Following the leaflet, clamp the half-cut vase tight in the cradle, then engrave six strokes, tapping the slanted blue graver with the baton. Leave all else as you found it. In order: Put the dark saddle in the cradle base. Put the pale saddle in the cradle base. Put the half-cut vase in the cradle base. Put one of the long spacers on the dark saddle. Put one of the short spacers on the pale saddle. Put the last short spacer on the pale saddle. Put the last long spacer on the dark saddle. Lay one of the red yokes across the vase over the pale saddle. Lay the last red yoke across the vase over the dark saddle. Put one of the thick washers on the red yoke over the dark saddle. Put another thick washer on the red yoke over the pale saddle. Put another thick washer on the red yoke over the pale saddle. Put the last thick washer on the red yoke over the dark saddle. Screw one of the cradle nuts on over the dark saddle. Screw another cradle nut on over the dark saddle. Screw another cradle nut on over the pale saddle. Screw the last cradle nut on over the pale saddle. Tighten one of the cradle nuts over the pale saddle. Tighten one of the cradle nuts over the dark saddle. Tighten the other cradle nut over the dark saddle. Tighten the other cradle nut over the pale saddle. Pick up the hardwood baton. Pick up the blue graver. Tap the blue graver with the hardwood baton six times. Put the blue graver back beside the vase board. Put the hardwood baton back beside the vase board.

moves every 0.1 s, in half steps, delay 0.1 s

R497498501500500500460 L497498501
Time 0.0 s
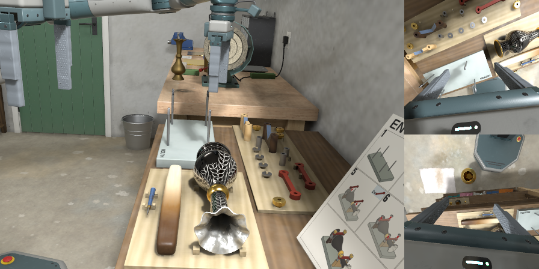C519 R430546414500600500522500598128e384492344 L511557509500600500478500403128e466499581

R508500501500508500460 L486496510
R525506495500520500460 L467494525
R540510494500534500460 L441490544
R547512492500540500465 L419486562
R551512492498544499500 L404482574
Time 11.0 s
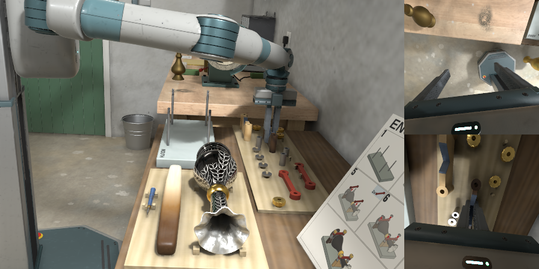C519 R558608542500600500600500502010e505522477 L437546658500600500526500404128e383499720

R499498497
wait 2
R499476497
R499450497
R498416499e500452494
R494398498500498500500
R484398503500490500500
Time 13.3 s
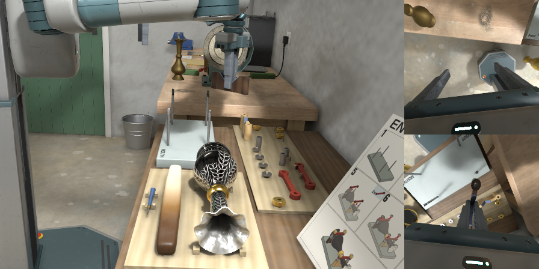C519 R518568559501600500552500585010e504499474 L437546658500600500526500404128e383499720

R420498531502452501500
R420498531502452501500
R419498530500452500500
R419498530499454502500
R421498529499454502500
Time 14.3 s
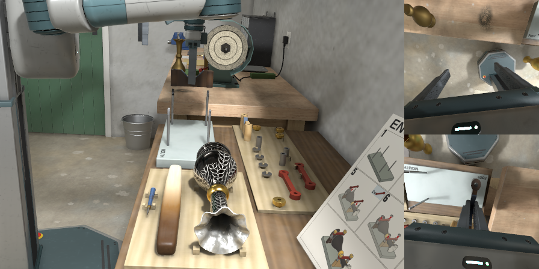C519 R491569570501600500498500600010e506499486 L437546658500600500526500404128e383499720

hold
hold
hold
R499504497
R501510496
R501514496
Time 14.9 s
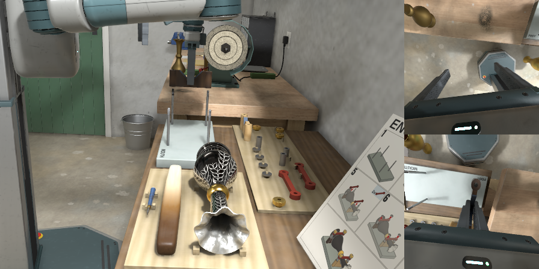C519 R491570570500600501498499600010e506500486 L437546658500600500526500404128e383499720

R501514496
R499518497
R499526497
R499542497498500499500
R499558497
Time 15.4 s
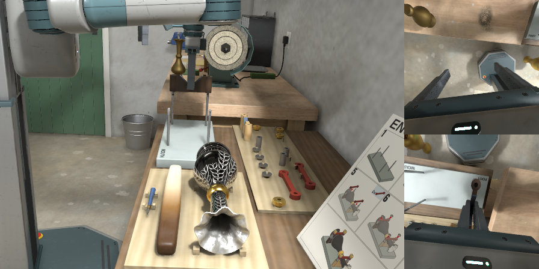C519 R491576570500600500498500600010e507503486 L437546658500600500526500404128e383499720

R499568497
R499574497
R499574497
R499574497
R499572497e500542506
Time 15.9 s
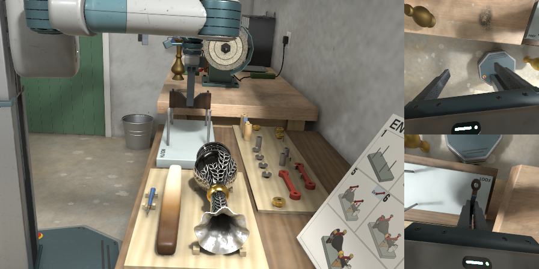C519 R491591570500600500498500600010e507513487 L437546658500600500526500404128e383499720

R499568497
R499558497
R499544497
R499526497
hold
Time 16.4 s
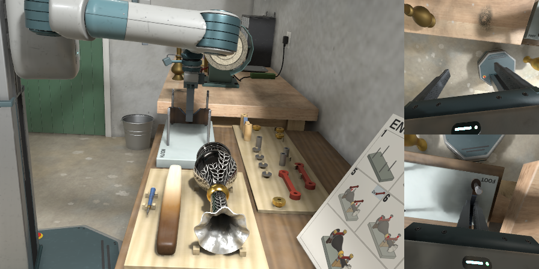C519 R491603570500600500498500600010e507520488 L437546658500600500526500404128e383499720

hold
hold
R499498497500500500515
hold
hold
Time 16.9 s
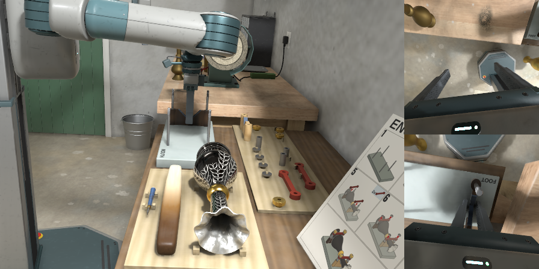C519 R491603570500600500498500600025e507521488 L437546658500600500526500404128e383499720

hold
R499494497
R499476497
R499452497
R498420499
R498394499
R499378497
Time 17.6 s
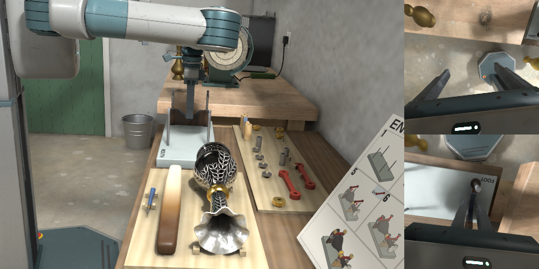C519 R491592570500600500498500600025e507514487 L437546658500600500526500404128e383499720

R499378497e497422495
R499392497e496428499
R501410496500502500500
R512440496500512500500
R527464496500524500515
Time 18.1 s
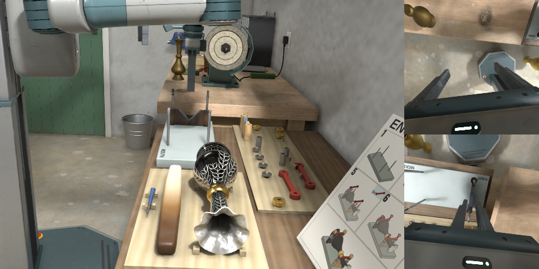C519 R492570570501600500500500600025e506500486 L437546658500600500526500404128e383499720

R542486495500534500500
R551498493500542500500
R555502493500544500500
R556504491500546500500
R556504491500546500500
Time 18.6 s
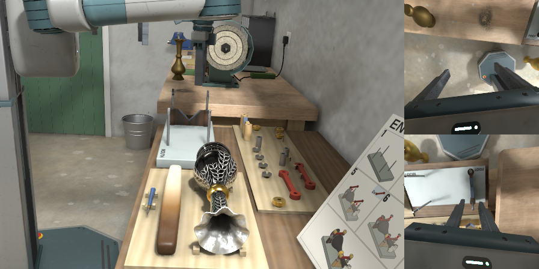C519 R501569569500600500526500597040e506499484 L437546658500600500526500404128e383499720

R555506493501546498500
R555506493501546498500
R554508495501546498500
R553510492503546499500
R551514493503546499500e500504500
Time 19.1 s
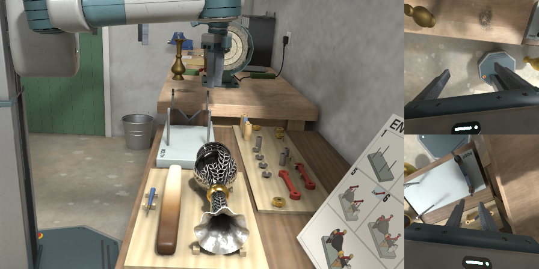C519 R513570568500600500557500582040e506501483 L437546658500600500526500404128e383499720

R549518493500546500500
R549520493500546500500
R546524494500546500500
R546528494501546498500
R544532495501546498500
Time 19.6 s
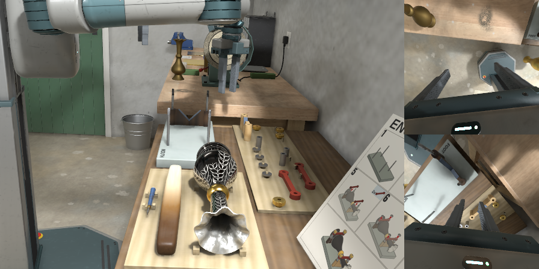C519 R524575567499600500582501557040e506503484 L437546658500600500526500404128e383499720

R542534495501546498500
R540532494501546498500
R538530493501546498500
R540530494501544498500
R542530493500542500500
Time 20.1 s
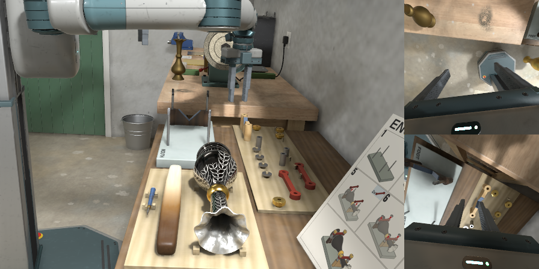C519 R534583566500600500597500523040e507507486 L437546658500600500526500404128e383499720

R538526493500536500500
R531520495501530498500
R518512497501518498500
hold
hold
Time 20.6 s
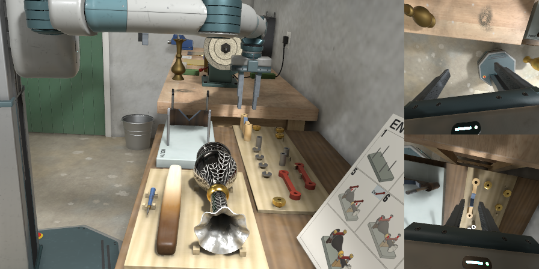C519 R540587566500600500600500504040e507510488 L437546658500600500526500404128e383499720

hold
R499516497500502500497
R501536496
R501558498500502500497
R501566498
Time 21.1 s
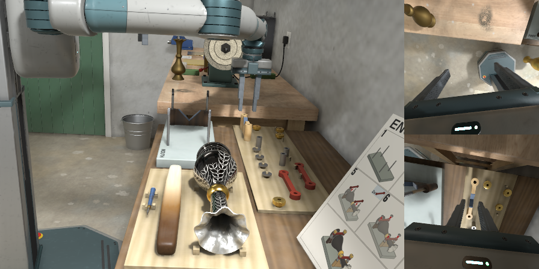C519 R541592566500600500600500502034e507513488 L437546658500600500526500404128e383499720

R499570497501500498497
R499568497
R497556497500500500497
R499542497
R499524497502500501497
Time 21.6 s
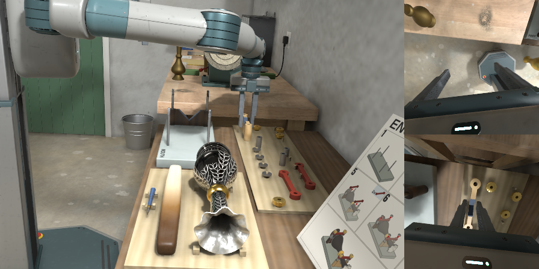C519 R541605566500600500600500502028e507521489 L437546658500600500526500404128e383499720

hold
hold
R498498499501500498497
hold
R498498499500500500497
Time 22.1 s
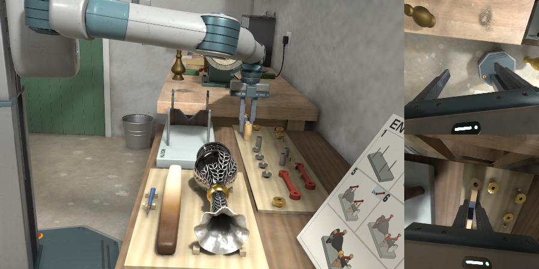C519 R541608566500600500600500502022e507522489 L437546658500600500526500404128e383499720

hold
R499498497500500500497
hold
R499498497500500500497
hold
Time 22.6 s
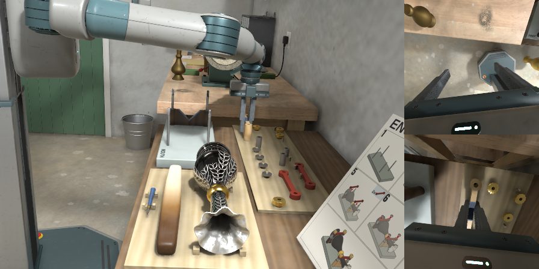C519 R541608566500600500600500502013e507522489 L437546658500600500526500404128e383499720

R499498497500500500497
hold
hold
hold
R499476497500500500497
R499452497e502470501
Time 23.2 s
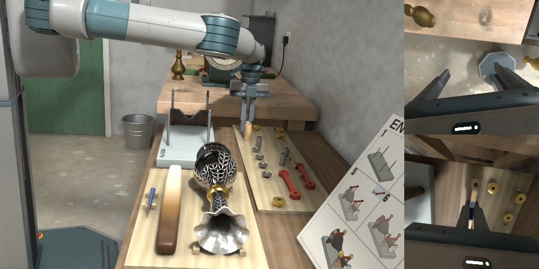C519 R541607566500600500600500502011e507521489 L437546658500600500526500404128e383499720

R499416497
R499392497
R497374497
R497370497
R497380497
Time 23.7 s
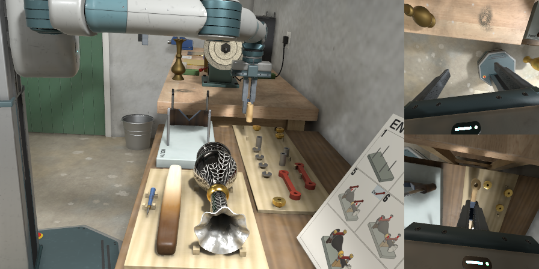C519 R541582566500600500600500502010e507508487 L437546658500600500526500404128e383499720

R494396494
R485420487500492500500
R478442476500482500500
R467464466500470500500
R461478458500462500500
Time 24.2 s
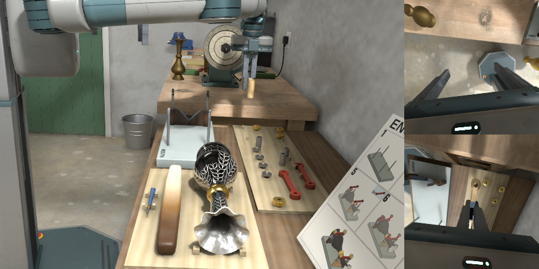C519 R537568562501600500599499514010e506500483 L437546658500600500526500404128e383499720

R454490453500458500500
R451496450499456502500e488494448
R449498450499454502500e486498445
R449500450499454502500
R449498450500454500500
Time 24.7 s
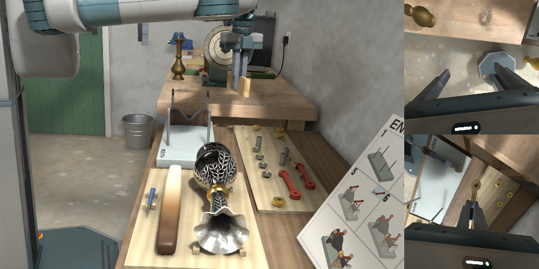C519 R526567552501600500589499546010e503499470 L437546658500600500526500404128e383499720

R450500448500454500500
R450498448499454502500
R449498450499454502500
R449498450499454502500
R449498450500456500500
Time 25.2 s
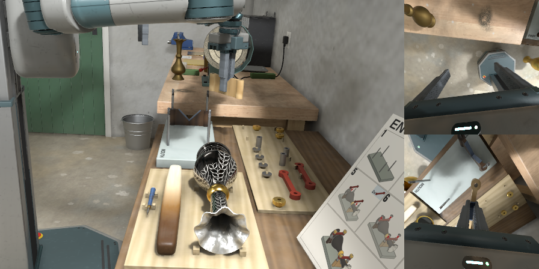C519 R517568542501600501570499571010e499500458 L437546658500600500526500404128e383499720

R450498448500456500500
R449498450498454499500
R449500450497454501500e477500455
R449500450499454502500e474498456
R449498450499456502500
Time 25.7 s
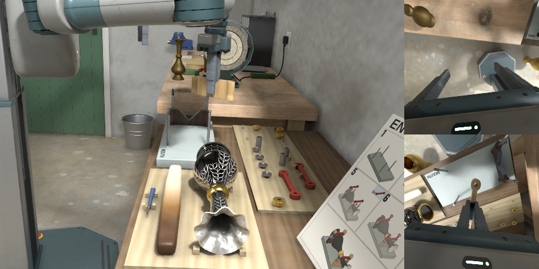C519 R506568531501600500542499591010e494501447 L437546658500600500526500404128e383499720

R449498450499454502500
R449498450500454500500
R449500450500454500500
R452504453500458500500
R457510458497462501500
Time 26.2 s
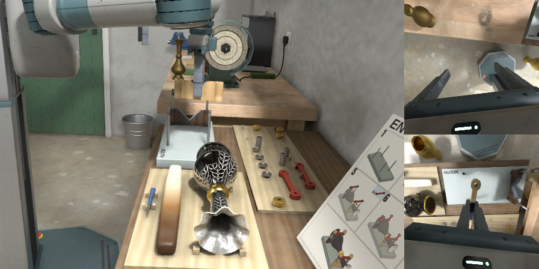C519 R495568520501600501507499600010e486502436 L437546658500600500526500404128e383499720

R469518471497474501500
R482522484
R494516494
hold
hold
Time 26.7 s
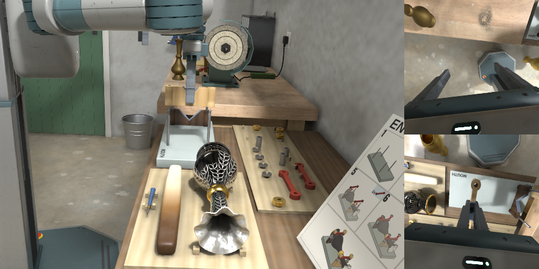C519 R492571517500600500498500600010e484505433 L437546658500600500526500404128e383499720

hold
R496504499
R496510501
R496514501
R498514499
R498514499
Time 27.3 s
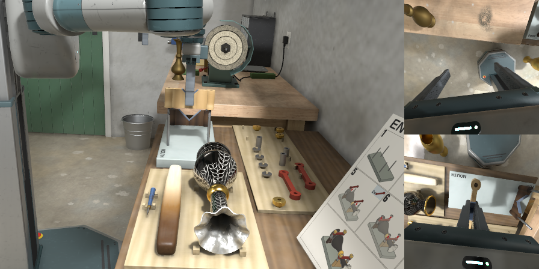C519 R492574517500600500498500600010e485506433 L437546658500600500526500404128e383499720

R498520499
R499536497
R499552497e502520501
R499562497
R498568499
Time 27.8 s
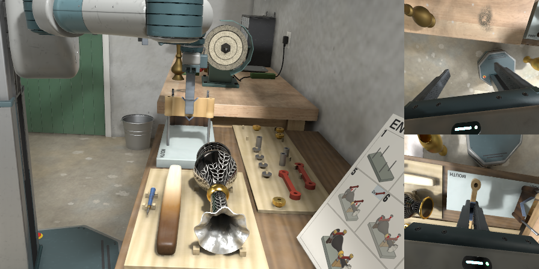C519 R492582517500600500498500600010e485509433 L437546658500600500526500404128e383499720

R498572499
R499570497
R496570499
R496566499
R498554499
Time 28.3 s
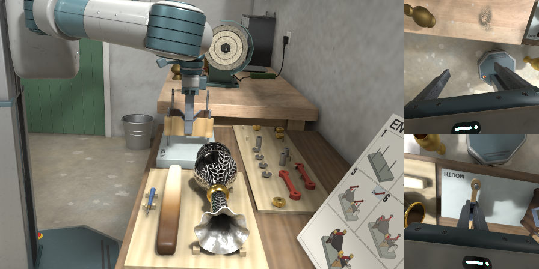C519 R492599517500600500498500600010e485518434 L437546658500600500526500404128e383499720

R499540497
R499524497
hold
hold
hold
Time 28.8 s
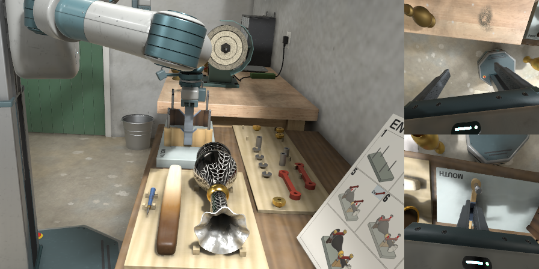C519 R492603517500600500498500600010e485521434 L437546658500600500526500404128e383499720

R496498499500500500514
hold
R498498499
hold
R500494500
R498478499
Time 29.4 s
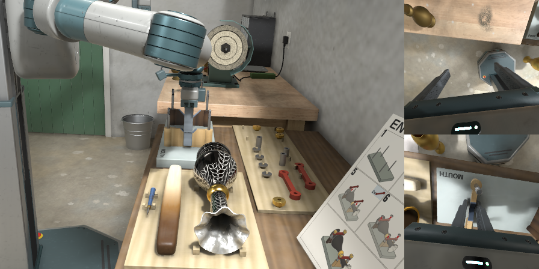C519 R492603517500600500498500600024e485521434 L437546658500600500526500404128e383499720

R498454499e501474498
R498422499e501456498
R498396499e500444494
R498380499e497440495
R499376497e496436494
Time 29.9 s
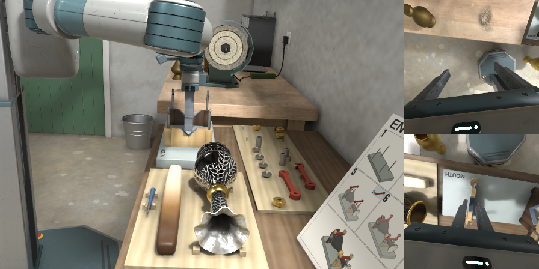C519 R492587517501600500498500600024e485512433 L437546658500600500526500404128e383499720

R499386496
R502402488500504500500
R508434463499516502500
R517464436499530502540
R524486415500540500540
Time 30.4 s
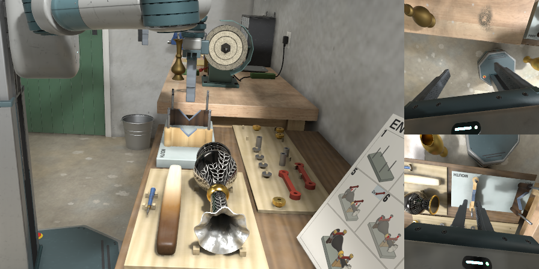C519 R494568511500600500509500600038e480503428 L437546658500600500526500404128e383499720

R527496406500544500540
R528498402500544500540
R528500402500544500540
R527500404500544500526
R527502404498546499500e439506455
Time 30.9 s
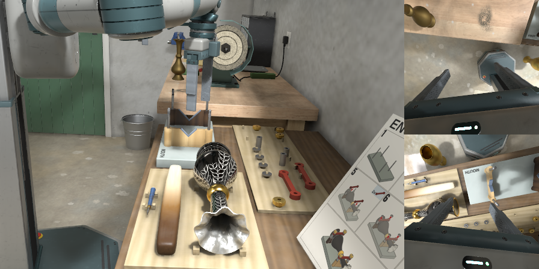C519 R500568492500600501538499592119e465507414 L437546658500600500526500404128e383499720

R529506404498546499500
R529510406498546499500
R526520408500544500500
R525524409500544500500
R525530409498544499500
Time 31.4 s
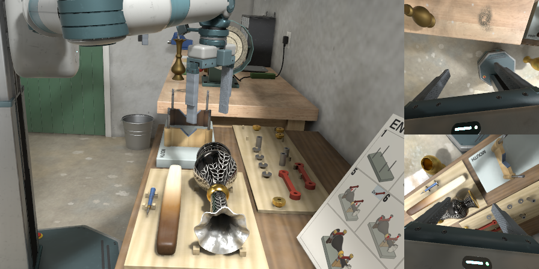C519 R506571472499600501567500574119e452509405 L437546658500600500526500404128e383499720

R525532411498544499500
R523534417498542499500
R522530425499538497500
R517524442499530497500
R512516458499520497500
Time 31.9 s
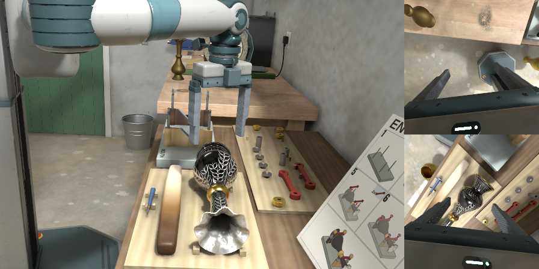C519 R511578454500600501586500551119e445511401 L437546657500600500526500404128e383499720

R506508477498512499500
R501502490
R499498497500502500500
hold
hold
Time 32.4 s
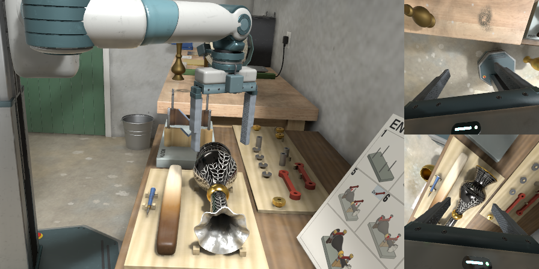C519 R512579451500600500588500547119e443512401 L437546658500600500526500404128e383499720

hold
hold
R499498502
R499498504
hold
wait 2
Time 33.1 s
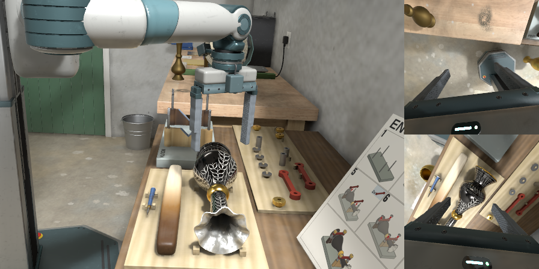C519 R512579452500600500588500547119e444512401 L437546658500600500526500404128e383499720

R498516499
R500536500
R500564500
R500582500
R498586499
R497576501
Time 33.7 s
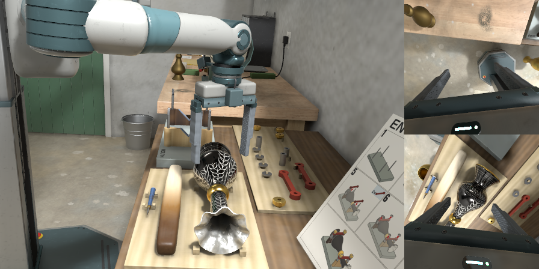C519 R513593452499600500588500547119e445513402 L437546658500600500526500404128e383499720

R497558501
R497540501
R498522499
hold
hold
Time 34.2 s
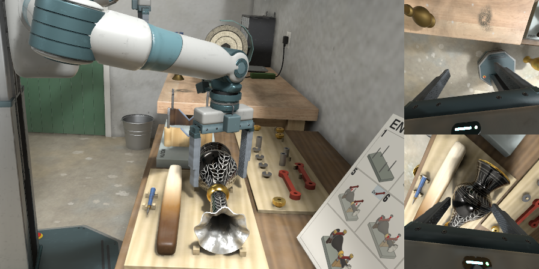C519 R513602452500600500588500547119e446515402 L437546658500600500526500404128e383499720

R497498501500500500460
R497498501500500500460
R497498501500500500460
R498498499500500500490
R498498499500500500490
R498498499500500500490
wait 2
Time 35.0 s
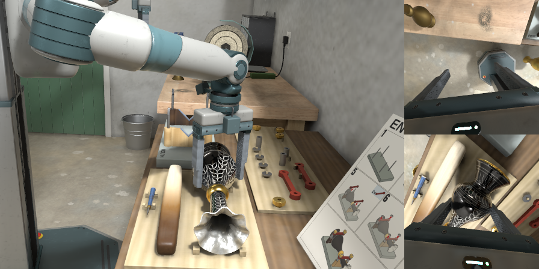C519 R513602452500600500588500547101e446515402 L437546658500600500526500404128e383499720

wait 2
R497478501
R497456501
R499422502
R497392501
R497374501
R497366501
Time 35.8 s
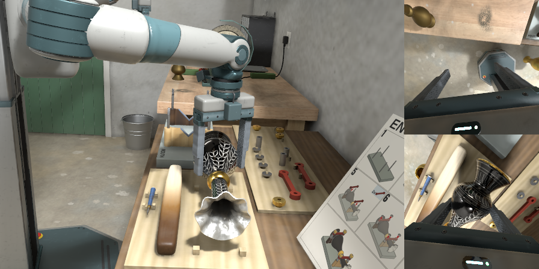C519 R512589452500600501588500547101e444513401 L437546657500600500526500404128e383499720

R498364508
R494368519
R488386549e534474518 Le500500500
R483414583e551474525
R478446611498500499500e566472536
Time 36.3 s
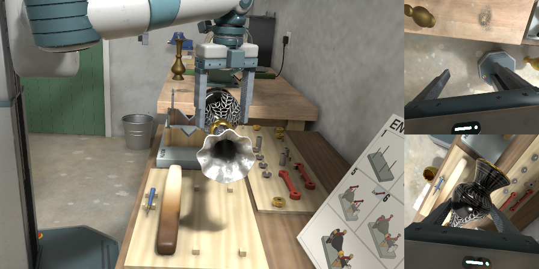C519 R512563456500600501589500546101e448509403 L437546657500600500526500404128e383499720

R473470628e574472543
R472488632
R471494634
R471496634
R471496634
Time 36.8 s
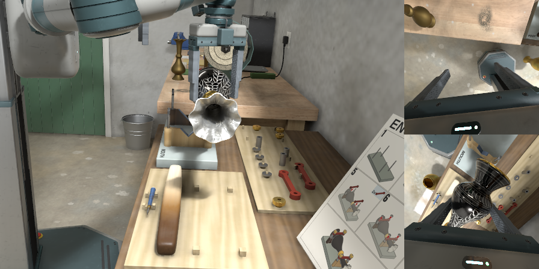C519 R506558486501600499589500546101e464504413 L437546657500600500526500404128e383499720

R471496634e590476580
R473496634e589474588
R473496634e588474596
R473496634e586476604
R471496634e582480609
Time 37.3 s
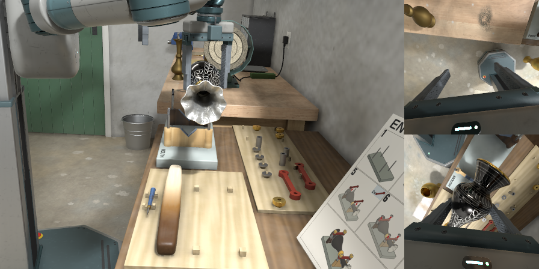C519 R501559514501600499589500546101e483498432 L437546658500600500526500404128e383499720

R471496634e577478618
R471496634e571482622
R472496632e564480626
R473502628e556486626
R476512618e547496621
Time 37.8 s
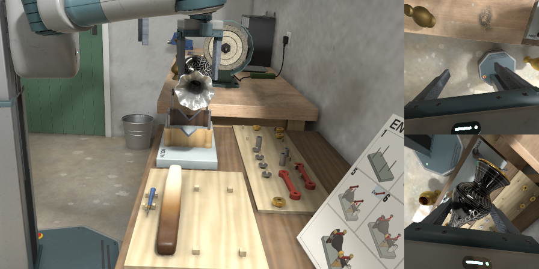C519 R496559543500600499589500546101e498494459 L437546658500600500526500404128e383499720

R481534589e535516592
R488550557e524530562
R492550525e513534530
R496540507e507528511
R498522499e503516503
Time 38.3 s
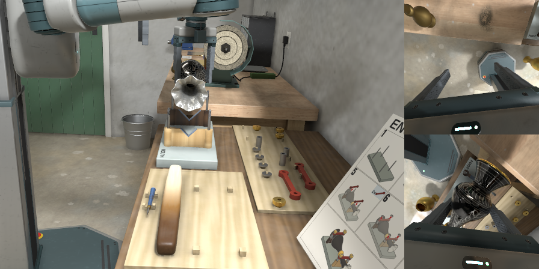C519 R493567556500600499589500546101e503498472 L437546658500600500526500404128e383499720

Re501506503
hold
hold
hold
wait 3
R497496495
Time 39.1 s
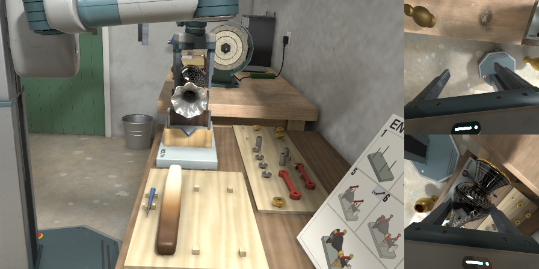C519 R493570556500600500589500547101e504499472 L437546658500600500526500404128e383499720

R498496493
hold
hold
hold
hold
R498516499
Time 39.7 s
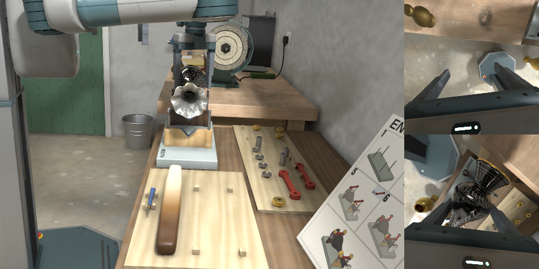C519 R493570555500600500588500547101e503499471 L437546658500600500526500404128e383499720

R498538499
R496564499
R497578497
R497582497
R499574497e503548503
